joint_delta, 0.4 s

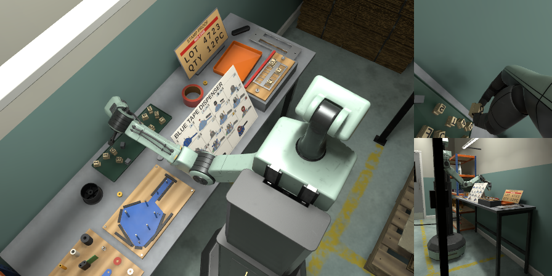R joints -100 43 76 -34 -83 4, 79 734 1015, 46 -1 -89, 16 98 7, 7, tips 19 37 149, 21 72 150, 8 53 78, -13 50 70. Torso joints 650. Base. Camera -426 -34 2296, 40 29 -87, 55 -84 -2

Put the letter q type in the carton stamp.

R573482682547386360493t501512497i502488496m500501498r500501498 B500500500
